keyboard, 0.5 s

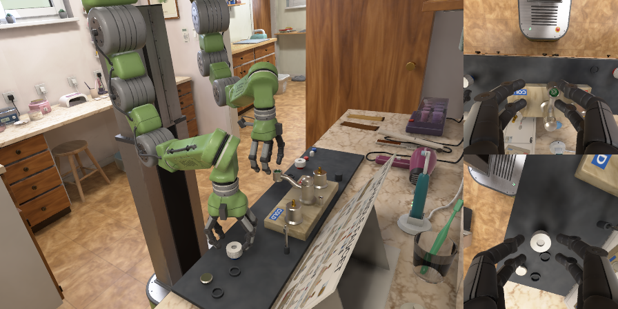R -51 525 598, 0 100 0, 98 0 -21, 50, tips 19 -33 147, 18 33 146, -18 33 147, -18 -33 146. L 65 435 814, 0 100 1, 57 -1 82, 50, tips 19 33 147, 18 -33 147, -18 -32 146, -18 32 146. Base. Camera 593, -4 43 90, 99 10 0

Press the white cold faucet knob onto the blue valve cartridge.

R> x1 L> a4 f13
